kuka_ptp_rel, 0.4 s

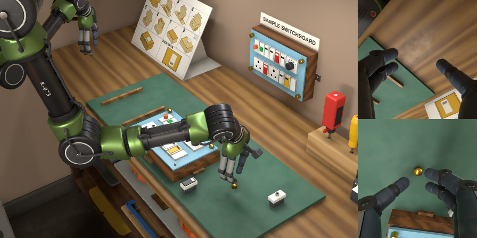R joints 29 6 93 30 -72 131, 518 -403 66, 0 0 -100, -95 -31 0, 22, tips 0 -20 145, 12 19 146, -12 19 146. L joints 20 -2 119 -15 -80 -159, 461 385 166, 0 0 -100, 73 69 0, 56, tips 0 37 146, 12 -36 146, -12 -36 147. Torso joints 739. Base. Camera -131 -1194 1006, 42 69 -59, 83 -55 -6

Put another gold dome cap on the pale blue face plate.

R: PTP_REL {A1 -0.03, A2 0.05, A3 -4.05, A4 0.78, A5 3.48, A6 -2.14}
R: GRIP(21.3)
R: SET_thumb({thumb_x 0.0, thumb_y 2.1, thumb_z 0.0})
R: SET_index({index_x 0.0, index_y -1.7, index_z -0.1})
R: SET_middle({middle_x 0.0, middle_y -2.0, middle_z 0.1})
L: GRIP(56.3)
